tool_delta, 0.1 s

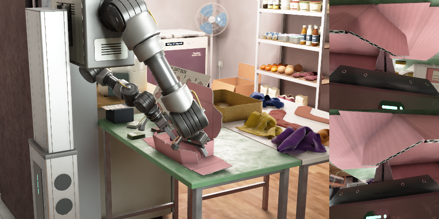R 156 666 1925, 43 80 42, -70 1 71, 2. L 35 668 2146, 58 80 14, -23 0 97, 2. Base. Camera 707, 0 24 97, 100 0 0

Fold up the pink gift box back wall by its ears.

R498491501481502476498 L497508501518502524498 B500500500
